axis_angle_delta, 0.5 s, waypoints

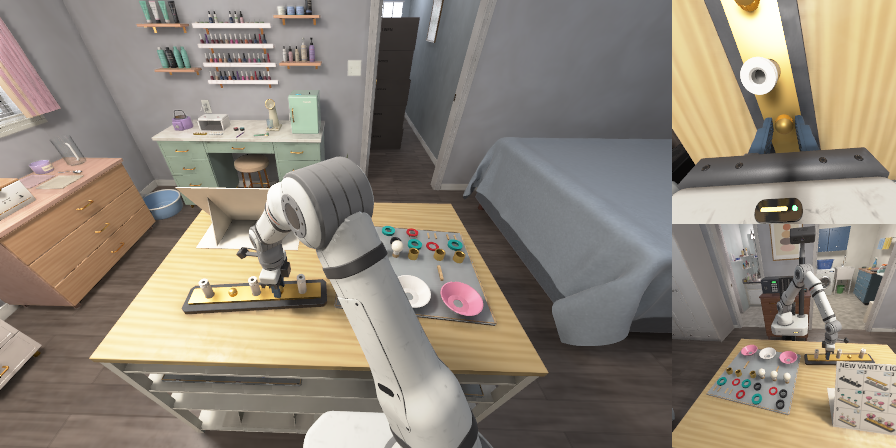R 483 347 862, 0 -1 -100, 100 -7 0, 31. Base. Camera 9 153 1514, 78 2 -63, 3 -100 0

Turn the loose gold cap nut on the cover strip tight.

position: 0.0 0.0 0.1; rotation: 0.00 0.00 -1.00 5.8; gripper: 1.7
base: 0.0 0.0 0.0
